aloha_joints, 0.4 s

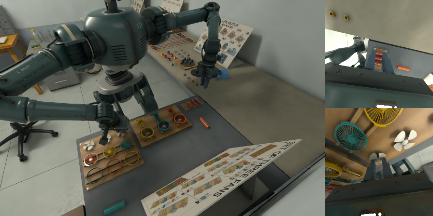R joints 92 65 -122 130 -86 60 -80, 258 -203 18, -27 26 -93, -68 -73 -1, 20. L joints 110 68 -122 125 -91 75 130, 361 284 91, 0 -1 -100, 97 -25 0, 19. Torso joints 379. Base. Camera 730 -356 592, -54 48 -69, 67 74 -2
[1.925, 1.186, -2.134, 2.173, -1.585, 1.300, 2.265, 0.17, 1.608, 1.140, -2.134, 2.262, -1.501, 1.045, -1.392, 0.18, 0.379, 0.000, 0.000, 0.000]

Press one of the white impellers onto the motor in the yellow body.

[1.926, 1.185, -2.134, 2.173, -1.584, 1.301, 2.265, 0.17, 1.608, 1.139, -2.134, 2.262, -1.501, 1.045, -1.392, 0.00, 0.379, 0.000, 0.000, 0.000]
